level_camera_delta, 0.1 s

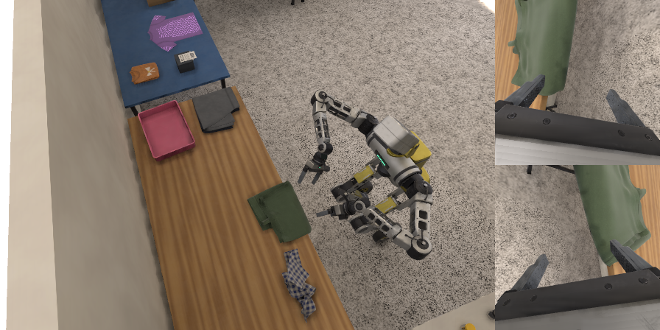R 236 1590 860, -43 72 -54, -72 -64 -28, 110. L 313 1588 666, -69 72 9, 71 64 28, 110. Base. Camera 2393, -5 85 52, 100 5 0

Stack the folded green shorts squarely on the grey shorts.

R497503500499500504500 L497504499499500504500 B500500500
